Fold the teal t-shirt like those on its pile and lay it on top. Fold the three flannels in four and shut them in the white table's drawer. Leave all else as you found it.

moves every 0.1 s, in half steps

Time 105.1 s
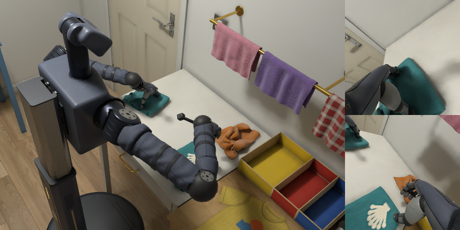C544 R551790506500600500548500588052t515513625i521580626m504580625r487580622l472583610e535730405 L487819599500600500439501421096t515512623i521394624m504394626r488393622l472396602e395771608

L499504502
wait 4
L500502500
Lm500500501
L503502492500506500500t500499499
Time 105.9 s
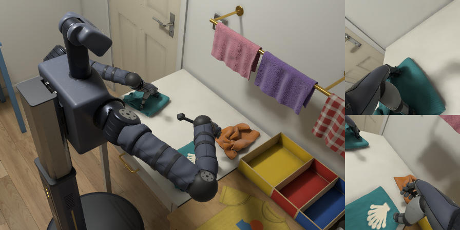C544 R551790506500600500548500588052t515513625i521580626m504580625r487580622l472583610e535730405 L487819600500600500439501421096t515512623i521394624m504394625r488393622l472396602e395771608

L509500482500514500500
L514502476499518502500t501498500
L515502474499518502500t501496501m500501500
L515502474498520499500
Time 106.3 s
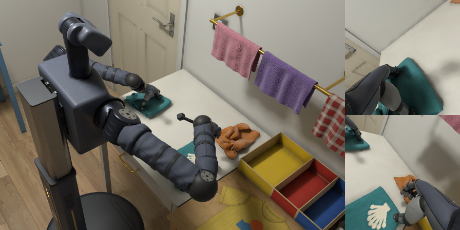C544 R551790506500600500548500588052t515513625i521580626m504580625r487580622l472583610e535730405 L489820595500600500430500429096t515510622i521394624m504393625r488393622l472396602e396771608

L513502474498520499500t501497501
L511502476500520500500
L513502474499520502500
L513502474499520502500t501500500
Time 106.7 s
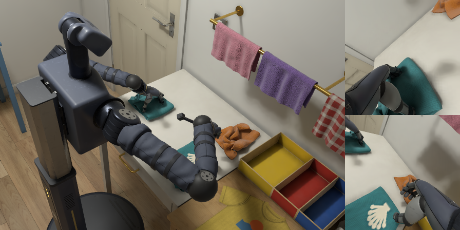C544 R551790506500600500548500588052t515513625i521580626m504580625r487580622l472583610e535730405 L492820590500600500420500440096t516507623i521394624m504393625r488393622l472396602e398771608

L513502474500518500500
L513502474498522499500
L511504476497528500500m501501500
L511504476499530502500
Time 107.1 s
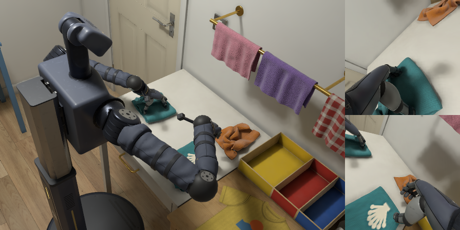C544 R551790506500600500548500588052t515513625i521580626m504580625r487580622l472583610e535730405 L495820584500600500411500455096t516508623i521394624m503393625r488393622l472396602e399771608

L510502475500530500500
L511502473500532500500m501501501
L510502475499532502500
L510502475497530500500t499500500i501501500
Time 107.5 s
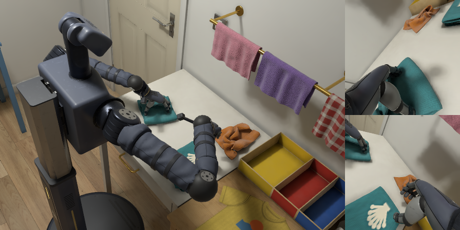C544 R551790506500600500548500588052t515513625i521580626m504580625r487580622l472583610e535730405 L497820580500600501404500474096t516508623i521394624m504393625r488393622l472396602e401769610

L508504473498530499500t499500500i501502500
L508504473500532500500i500501500m501501500
L510502475499532502500t501500500
L510502475499532502500i500499500
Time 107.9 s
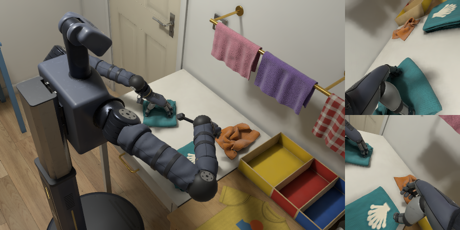C544 R551790506500600500548500588052t515513625i521580626m504580625r487580622l472583610e535730405 L499820574500600500400500499096t515509623i521395624m504394625r488393622l472396602e403767611

L509502476499532502500
L507504478499532502500
L509504479500530500500
L506502479500530500500
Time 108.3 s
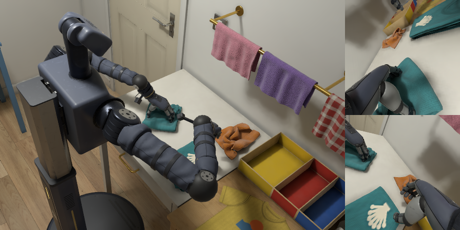C544 R551790506500600500548500588052t515513625i521580626m504580625r487580622l472583610e535730405 L501820569500600500402500520096t516509623i521395624m504394625r488393622l472396602e407765612

L506504479499528502500m501500500
L508502481499528502500
L508502481499528502500i499502500
L506502482500528503500i499503501
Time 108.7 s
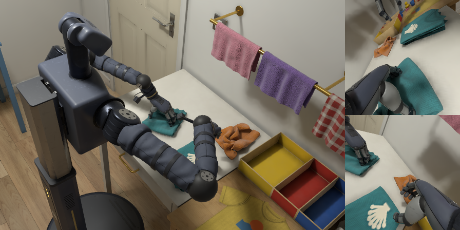C544 R551790506500600500548500588052t515513625i521580626m504580625r487580622l472583610e535730405 L502820565500600500408500540096t516509623i521395624m504394625r488393622l472396602e411762613

L506504482502526501500i500502501
L506504482500526500500i500500501m501499500
L505504484499528502500
L505502484500528503500i500499499
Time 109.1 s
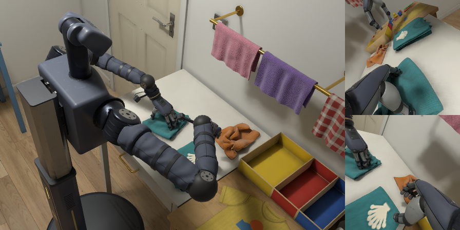C544 R551790506500600500548500588052t515513625i521580626m504580625r487580622l472583610e535730405 L504820561500600500420500560096t516509623i521396625m504394625r488393622l472396602e416761613

L505504484502528501500
L506504487500528500500
L506502487499528502500t499499500i501501500
L501502488500520503500i500502501m500499501
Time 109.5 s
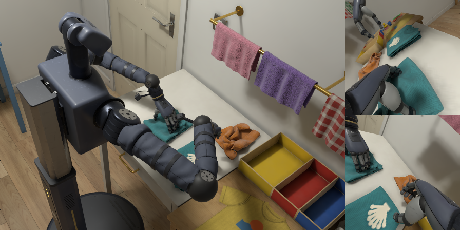C544 R551790506500600500548500588052t515513625i521580626m504580625r487580622l472583610e535730405 L506820558500600500434500575096t516509623i521395624m505394625r488393622l472396602e421760612

Li500500501
Li500499500
L500504500t500499501
L500504500
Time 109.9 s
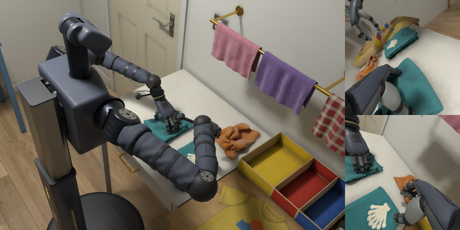C544 R551790506500600500548500588052t515513625i521580626m504580625r487580622l472583610e535730405 L506820557500600500436500577096t515509623i521397625m504394626r488393622l472396602e422760612

Li500497499
Lt500499500i500496499
Li500495498m500498499
hold
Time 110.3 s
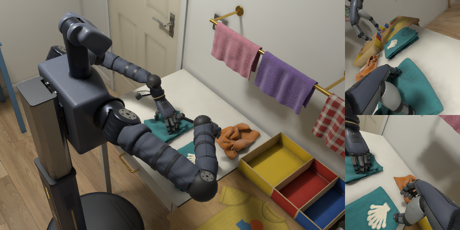C544 R551790506500600500548500588052t515513625i521580626m504580625r487580622l472583610e535730405 L506820557500600500436500577096t516509623i521395624m504394626r488393622l472396602e422760612

Li500499500
hold
Lt499499500i500501501
hold
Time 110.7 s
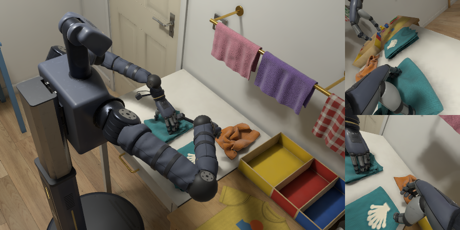C544 R551790506500600500548500588052t515513625i521580626m504580625r487580622l472583610e535730405 L506820557500600500436500577096t516508623i521393624m504393625r488393622l472396602e422760612

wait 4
Lt500499500
hold
Lm501500500
Li501499499
hold
Li501498499m500499500
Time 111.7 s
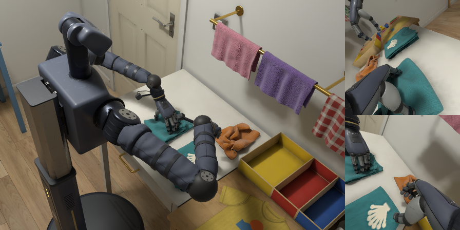C544 R551790506500600500548500588052t515513625i521580626m504580625r487580622l472583610e535730405 L506820557500600500436500577096t515509623i521396625m504394625r488393622l472396602e422760612

hold
Li500496498
B499500500
Li500495498 B497500500
B496500500
Lt501499500 B495500500
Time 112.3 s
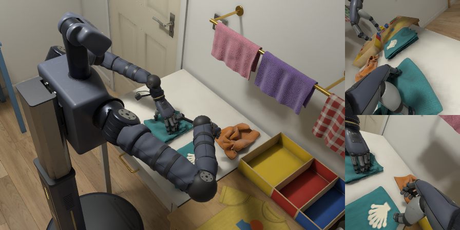C544 R550790506500600500548500588052t515513625i521580626m504580625r487580622l472583610e534730404 L505820556500600500436500577096t515508623i521395624m504393625r488393622l472396602e422760611

B494500500
Li501496498 B493500500
L497504500m500501501 B492500500
B491500500
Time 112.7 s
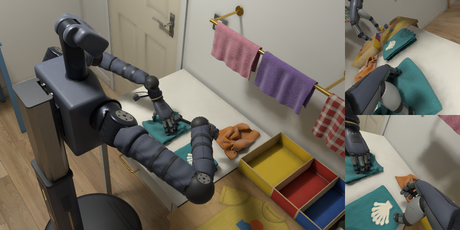C544 R548790504500600500548500588052t515513625i521580626m504580625r487580622l472583610e532730403 L503820554500600500436500577096t515508623i521395624m504393625r488393622l472396602e419760609

B491500500
B491500500
Li500496498 B490500500
B489500500
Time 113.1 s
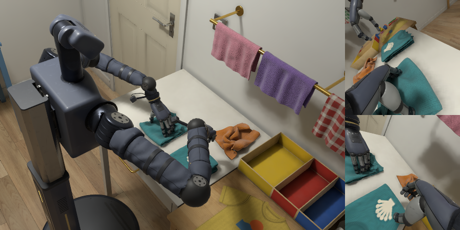C544 R545790501500600500548500588052t515513625i521580626m504580625r487580622l472583610e529730400 L500820552500600500436500577096t515508623i521395624m503393626r488393622l472396602e416760607

B489500500
B489500500
Lm501502500 B490500500
Lt501500501 B490500500
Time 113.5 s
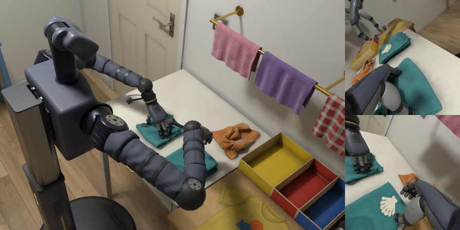C544 R541790498500600500548500588052t515513625i521580626m504580625r487580622l472583610e525730397 L496820549500600500436500577096t515508623i521395624m503393625r488393622l472396602e412760604

Li500495498 B490500500
Li500495497 B490500500
B491500500
Li501497498 B492500500
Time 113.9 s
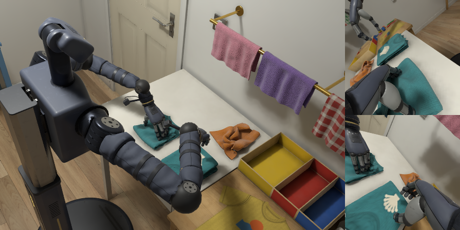C544 R537790496500600500548500588052t515513625i521580626m504580625r487580622l472583610e522730394 L493820546500600500436500577096t515508623i521393624m504394625r488393622l472396602e409760601

Lt502500500i500499500 B493500500
Li500501500m502501500 B493500500
B494500500
Lt501500500 B495500500
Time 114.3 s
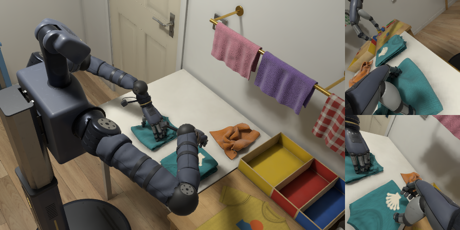C544 R535790494500600500548500588052t515513625i521580626m504580625r487580622l472583610e520730393 L490820544500600500436500577096t516508623i521394624m504394625r488393622l472396602e407760599

B496500500
hold
hold
Lt500499500m500500501 B499500500
